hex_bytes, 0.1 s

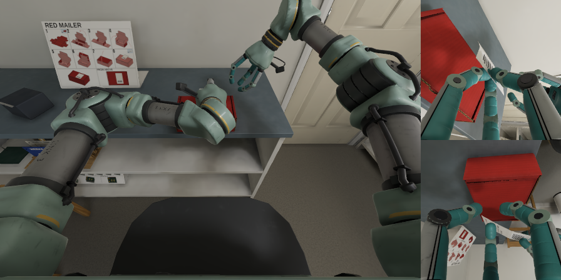R 103 307 545, -50 87 3, -49 -25 -83, 30, tips 0 -23 146, 20 11 147, -20 11 147. L 0 297 470, -2 31 95, -1 -95 31, 0, tips 0 8 146, 6 -4 146, -5 -3 146. Base. Head 0 49. Camera 1266, 0 75 66, 100 0 0

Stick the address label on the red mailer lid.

800800800800800800C9F8008008008008008008008008007FD7928348027F2804ED1800800800800800800800800800800800800800800
